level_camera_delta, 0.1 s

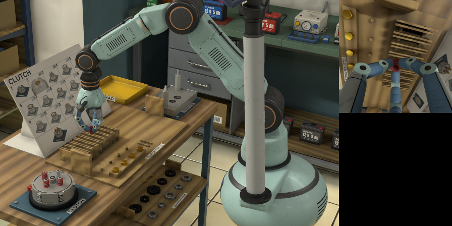R -235 921 1677, 0 100 1, -71 -1 70, 12, tips 0 -13 146, 12 8 146, -13 8 146. Base. Camera 1049, 1 46 89, 100 -3 0

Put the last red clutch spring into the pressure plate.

R483490450500501500488t500509496i490494494m510494494 B500500500
